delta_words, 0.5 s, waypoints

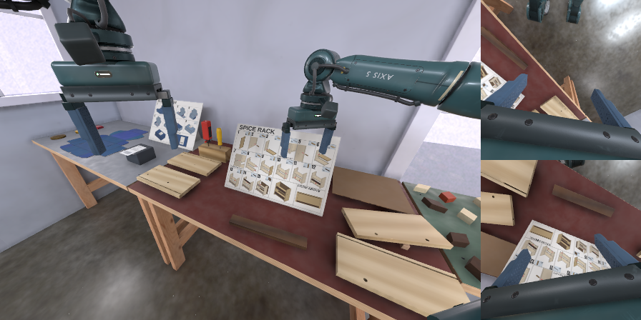R 181 202 410, 0 100 0, -98 0 -19, 110. L -178 111 255, 0 100 0, -98 0 -19, 110. Base. Head -11 29. Camera 1261, 0 49 87, 100 0 0

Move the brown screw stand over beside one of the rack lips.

R right 0 L away 1 tipaway 0 B601481592
